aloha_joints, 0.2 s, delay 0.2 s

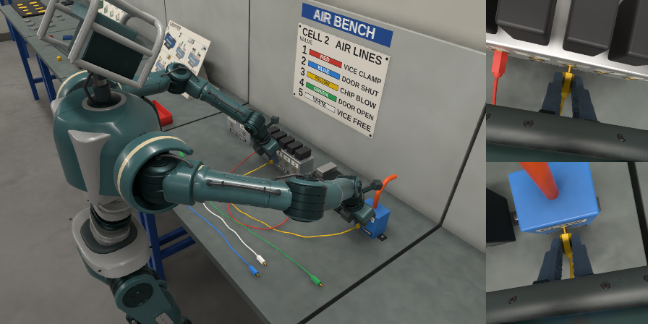R joints 90 50 -120 74 -99 38 -145, 608 -377 57, 45 -2 -89, -2 -100 1, 14. L joints 86 10 -115 68 69 -52 71, 614 43 55, 45 -2 -89, -2 -100 1, 14. Torso joints 480. Base. Camera -228 -903 943, 48 65 -58, 81 -59 0
[1.506, 0.173, -2.011, 1.185, 1.204, -0.911, 1.239, 0.13, 1.564, 0.872, -2.087, 1.298, -1.730, 0.659, -2.532, 0.13, 0.480, 0.000, 0.000, 0.000]

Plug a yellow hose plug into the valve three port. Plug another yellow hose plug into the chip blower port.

[1.490, 0.121, -2.013, 1.038, 1.284, -0.881, 1.127, 0.00, 1.529, 0.805, -2.052, 1.166, -1.641, 0.663, -2.633, 0.00, 0.479, 0.000, 0.000, 0.000]
